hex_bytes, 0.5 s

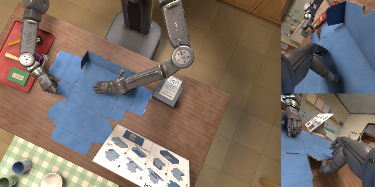R -419 1010 156, 49 82 -29, 33 -49 -81, 28, tips 15 12 90, 13 68 91, 5 37 62, -8 34 55, -18 32 50. L -184 1034 168, -3 100 -1, 99 3 -11, 81, tips 13 8 102, 18 -89 104, 3 -89 106, -11 -90 102, -24 -88 86. Base. Camera 1047, 1 99 13, 100 -1 0

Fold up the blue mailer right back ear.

84E8637D77E580F807A5C7E97DF8068008008008008008008008008008008008007FE8058018008008000008008008008008008007FF7FF7F28008008008008008007FF801804
